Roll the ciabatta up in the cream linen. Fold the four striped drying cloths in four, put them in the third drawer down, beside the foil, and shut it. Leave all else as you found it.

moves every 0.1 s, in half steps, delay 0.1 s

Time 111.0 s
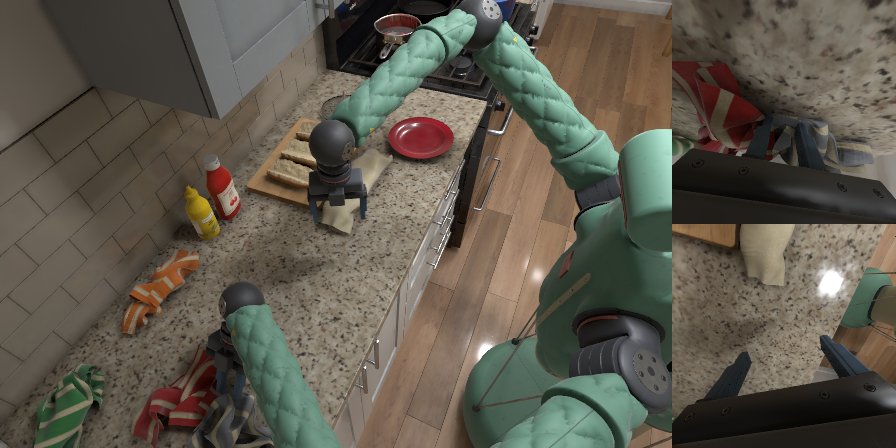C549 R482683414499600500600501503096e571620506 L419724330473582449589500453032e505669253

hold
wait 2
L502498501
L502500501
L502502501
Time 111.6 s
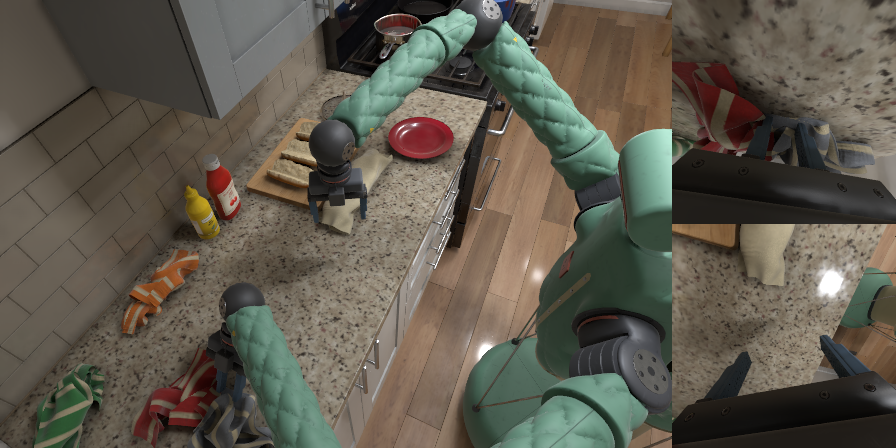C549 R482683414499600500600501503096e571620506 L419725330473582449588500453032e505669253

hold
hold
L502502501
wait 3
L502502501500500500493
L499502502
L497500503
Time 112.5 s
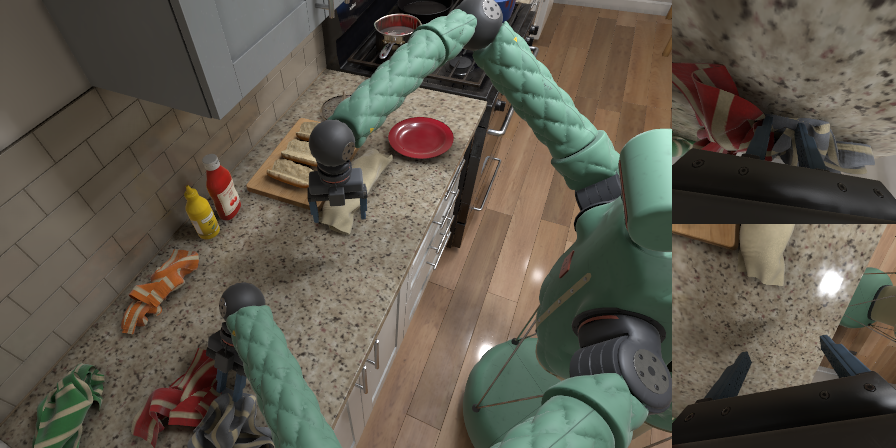C549 R482683414499600500600501503096e571620505 L419725330474582449589499454026e504669254

L494500504500500500493
hold
L497502503502500501493
hold
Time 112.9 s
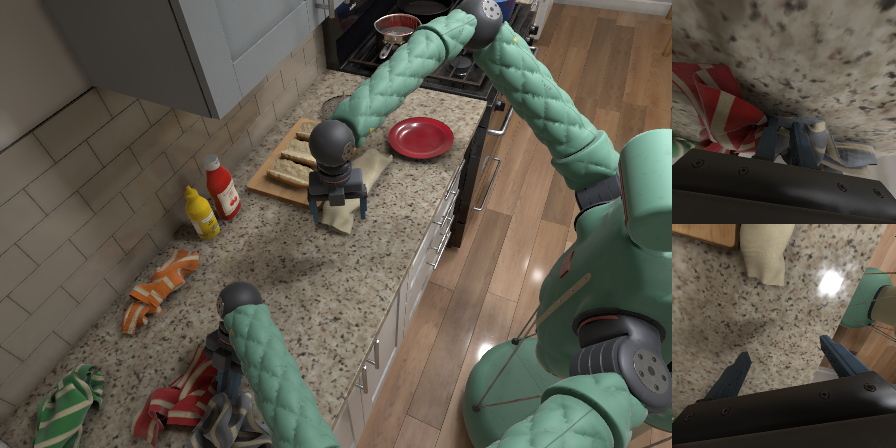C549 R482683414499600500600501503096e570620505 L418725331474582448589499454012e504669254

L499500502500500500495
hold
L501502503500500500497
hold
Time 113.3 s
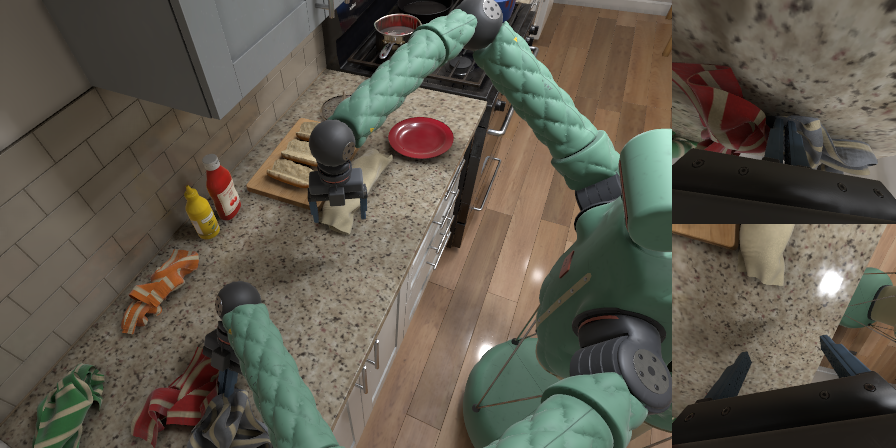C549 R482683414499600500600501503096e570620505 L418725331474582449589499454002e503669255

L502500501
hold
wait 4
R503500503496502501475 L506486502502500501500
R506502506491506503500 L509468505504500501500
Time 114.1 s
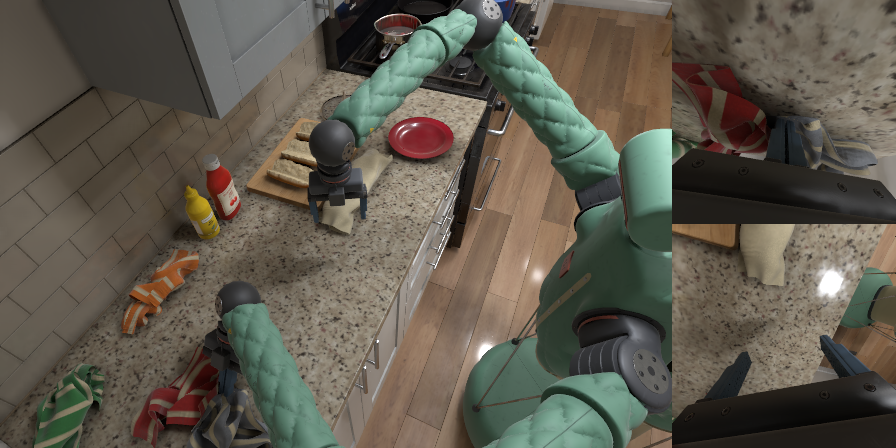C549 R482683414499600499600501502088e571620506 L418724331474582449589499454002e504669255

R507504511483510507500 L512446510506502500500
R510506514478514510500 L517428514509500499500
R510508514476514509500 L520426517512492502500e502480507
R508510509476512509500 L522430517515486505500e502480507
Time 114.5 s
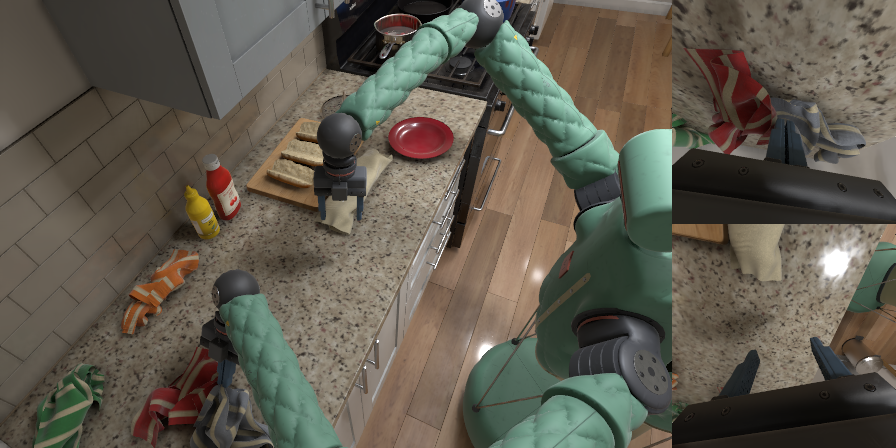C549 R484685416493599485600506493071e575624516 L420711334474585454589503455002e506665254

R504510506477510507500 L521438519519480506500e500488506
R504512506477510507500 L520442521522476509500e500492506
R504510506477510507500e509536538 L522446524522474509500
R504508506477510507500e509534537 L525446527522474509500
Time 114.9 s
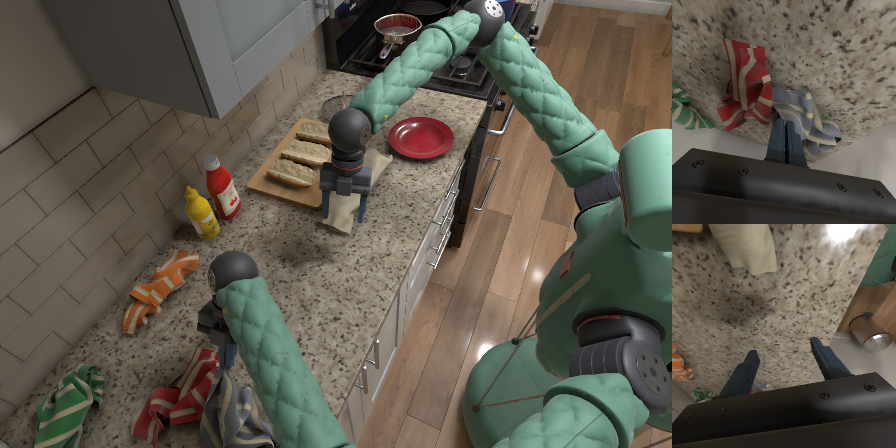C549 R484688417484593467598510482071e580631526 L425698339476591465596515475002e507662253

R505508504477510507500e507536538 L526446529522474511500
R505508504477510505500e505540537 L524450529522476511500
R505508504477510505500e505540535 L523454526522476509500
R503508503477510507500e507542536 L525456527524474510500
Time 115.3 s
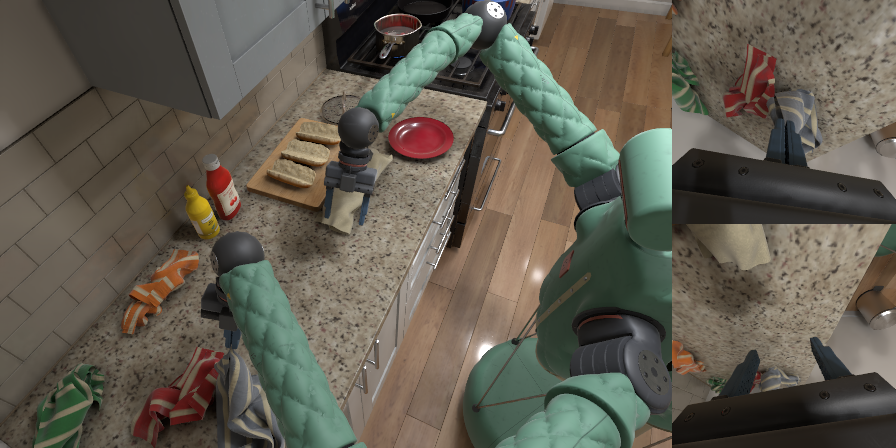C549 R484690418478587455596511474071e584637535 L430689344475593475597524494002e509660252

R503506503477510507500e508542534 L524456529522474509500
R504506506477510507500 L524456529522474509500
R506506506479508506500 L522460528524474510500
R506506508482506505500 L523462526525474508500
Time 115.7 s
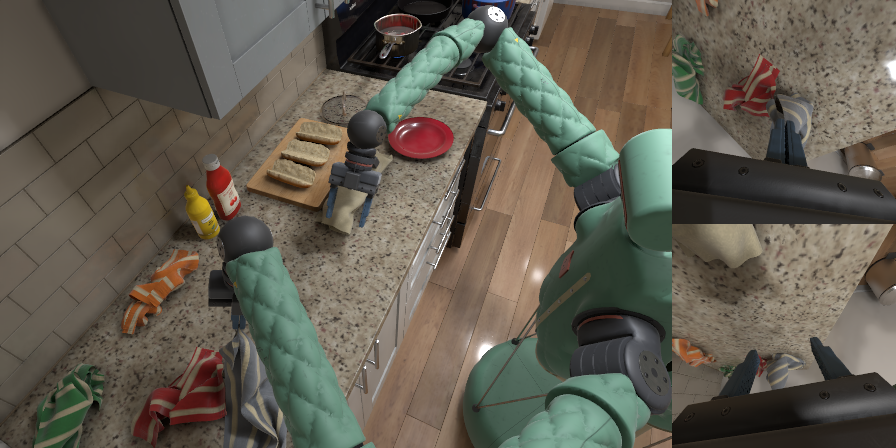C549 R485692419470577443593511466071e588644542 L434680350472595486594530518002e510659251

R504506506484504503500 L521462526523476505500
R504506506484502503500 L521462528525476506500
R506506506485502501500 L521464528525476506500
R506506508485504501500 L521464526523476505500
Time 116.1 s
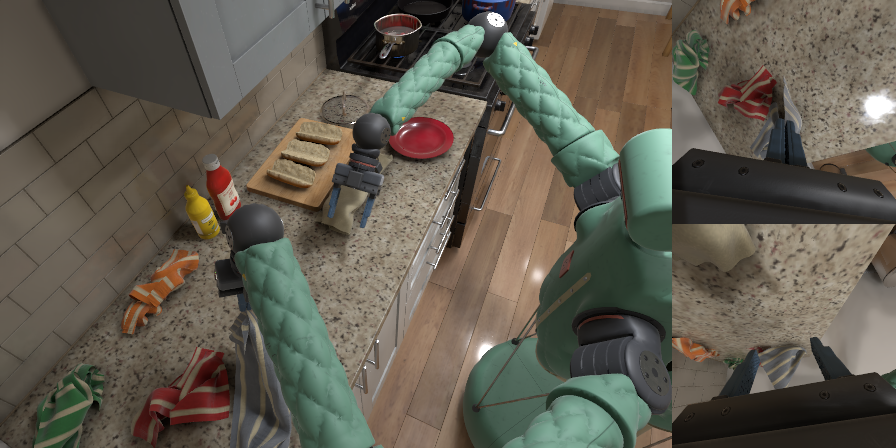C549 R485694420467569435592509462071e590651547 L438673355469595499587529540002e511658250

R506504506484504503500 L521462526523474507500e501492503
R506504506484504503500 L521464528525474508500e502492501
R506504506486504504500 L522464528525476506500e502496501
R504506506486504504500 L521466528525476506500
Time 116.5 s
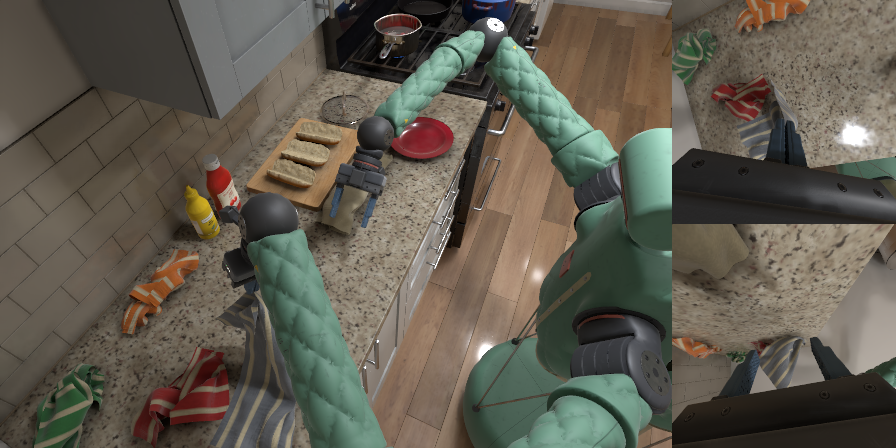C549 R486696421463561429591506458071e593657552 L442665361464593509576523561002e513656248

R504504508485502501500 L519470527525476506500
R506504508485502501500e500538515 L519470527525476506500
R506506506484504503500 L519470525523476505500
R506502506486504504500 L521470526523476505500
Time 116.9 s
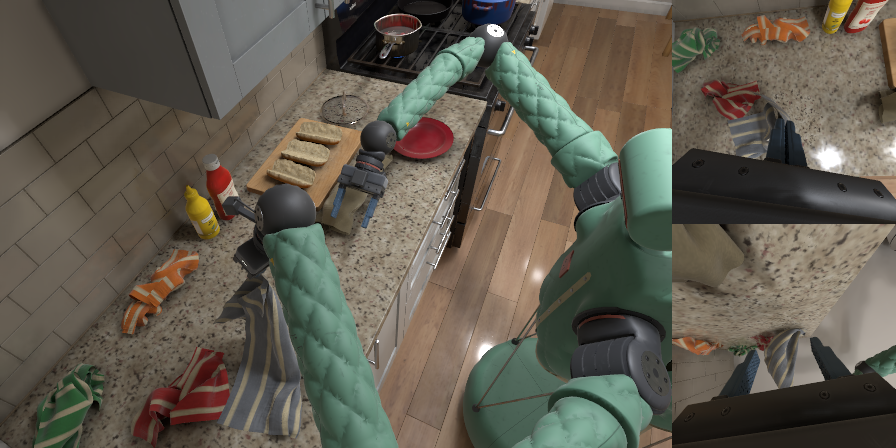C549 R487697422461551424590503456071e596663556 L446659367457588519562513577002e514656247

R504502506487504502500 L519474525523476507500
R504502506487502502500 L516476522523478507500
R504500506489502503500 L513482517518484504500
R505500504493502502500 L509486511512488502500
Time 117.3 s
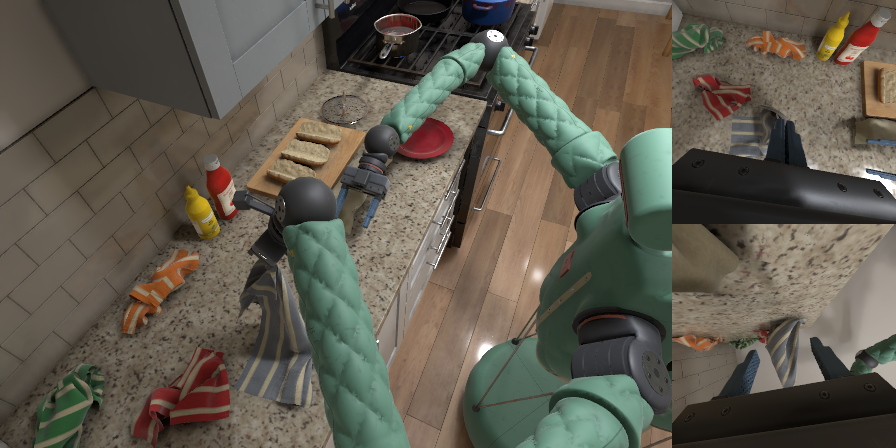C549 R487698424458544420589500454071e597670559 L449655371451583526549502587002e515656246

R504498501 L506492508506494502500
R502498501498500499500
hold
hold
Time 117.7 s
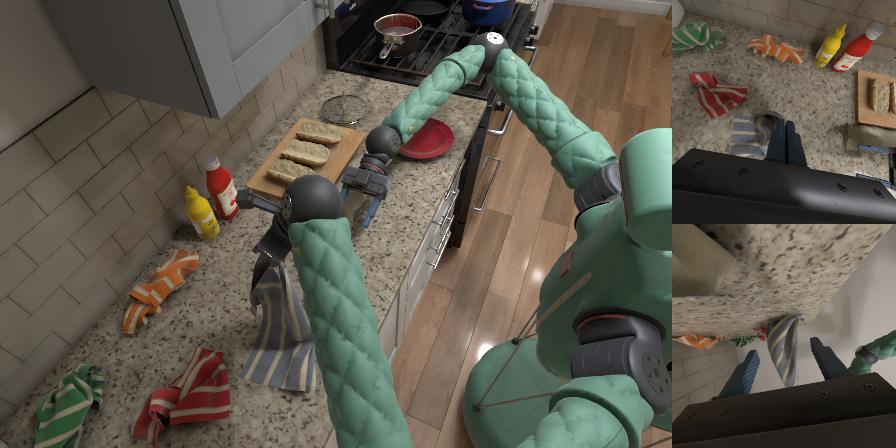C549 R487698424458542420588499453071e598671559 L449654372449582526547500588002e515656247

hold
hold
L504496499
L506496500
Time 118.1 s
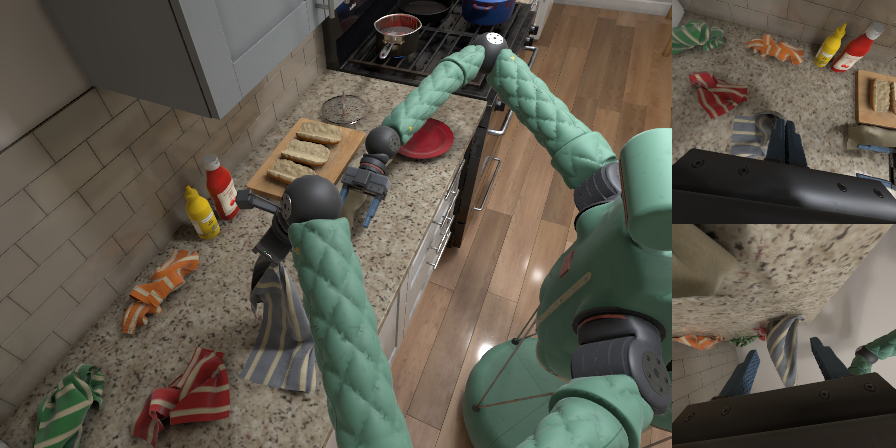C549 R487698424458542420588499453071e598671559 L450654372449582526547500588002e515656246

hold
hold
hold
hold
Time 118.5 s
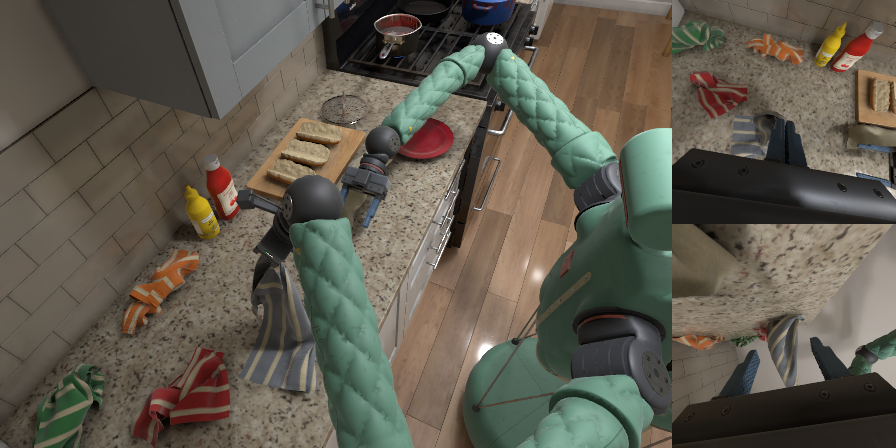C549 R487698424458542420588499453071e598671559 L450654372449582526547501588002e515656246

hold
hold
hold
hold
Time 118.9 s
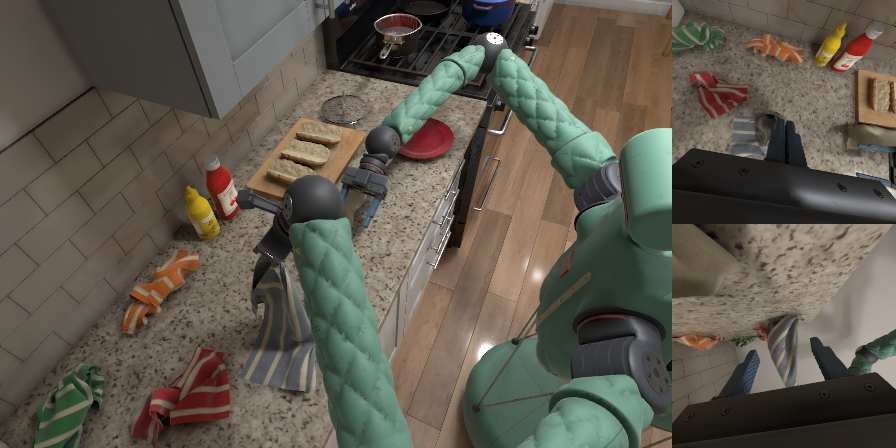C549 R487698424458542420588499453071e598671559 L450654372449582526547501588002e515656246

hold
hold
hold
R504490501e492502499 L502490501e496490507
R504480501e492492499 L502480501e496478507
